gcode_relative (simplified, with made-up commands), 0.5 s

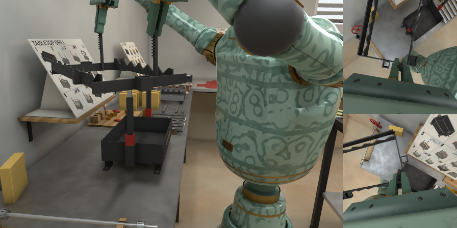R 507 -241 502, 19 5 -98, 26 -97 0, 9. L 418 71 499, 8 -39 -92, -97 -26 2, 7. Base. Camera 610 705 484, -34 -90 -27, -94 34 3

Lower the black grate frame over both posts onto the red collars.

T1 G91 G1 X0.0 Y0.0 Z0.0 A0.0 B0.0 C0.0 S0.0
T2 G91 G1 X0.0 Y0.0 Z0.0 A-0.2 B-0.1 C0.2 S0.0
M100 (base) -0.6 -2.2 -14.2
